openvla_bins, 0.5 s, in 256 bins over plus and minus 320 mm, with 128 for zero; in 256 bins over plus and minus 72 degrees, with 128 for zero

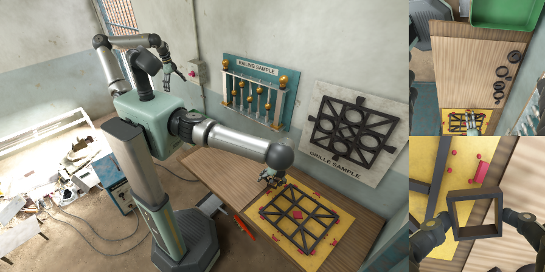R 394 264 1181, 6 72 69, -89 -28 37, 49, tips 0 -35 145, 23 78 145, 0 32 146, -23 78 145. L -188 -341 1357, 27 79 55, 73 -54 42, 126, tips 0 76 145, 23 -74 147, 0 -74 147, -23 -74 147. Base. Camera 1058, -10 -77 -63

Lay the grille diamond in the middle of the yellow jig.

150 153 95 129 111 113 70 128 128 128 128 128 128 128 128 128 128 128 128 128 128 128 128 128 128 255 128 128 128 128 128 128 128 128 128 128 128 128 128 128 128
